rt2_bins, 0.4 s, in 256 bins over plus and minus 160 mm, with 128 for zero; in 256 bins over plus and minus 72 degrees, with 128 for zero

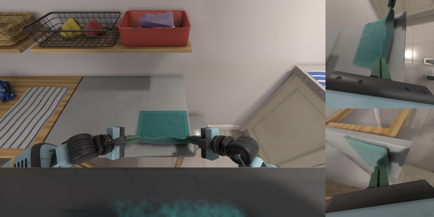R 363 -119 67, 46 61 -64, -81 0 -59, 3. L 362 116 75, 45 -62 -64, -82 0 -58, 3. Base. Head 0 52. Camera 128 0 583, 62 0 -79, 0 -100 0

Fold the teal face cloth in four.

0 143 128 140 128 142 128 254 142 128 141 128 142 128 254 128 128 128 128 128
